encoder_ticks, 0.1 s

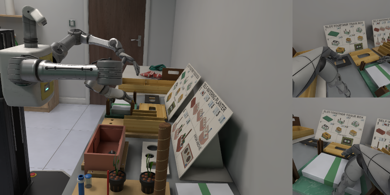R joints 89 35 -84 126 -147 82 -48, 512 67 50, 21 43 -88, 98 -12 17, 104, tips 8 -14 131, 25 117 133, 7 117 133, -11 118 129. L joints 56 102 -60 108 -57 37 -165, 548 339 184, -4 -50 -87, -100 7 0, 104, tips 9 10 133, 25 -112 135, 7 -113 135, -11 -113 131. Torso joints 570. Base. Camera 536 -1301 539, 8 95 -30, 100 -7 5
3063,2449,1091,3483,376,2983,1505,104,8,-14,131,25,117,133,7,117,133,-11,118,129,2683,3214,1364,3279,1396,2471,173,104,9,10,133,25,-112,135,7,-113,135,-11,-113,131,570,0,0,2048

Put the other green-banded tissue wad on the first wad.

3083,2460,1108,3487,407,2984,1496,104,8,-15,131,25,120,132,7,118,133,-11,118,129,2683,3214,1364,3279,1396,2471,173,104,9,10,133,25,-112,135,7,-113,135,-11,-113,131,570,0,0,2048
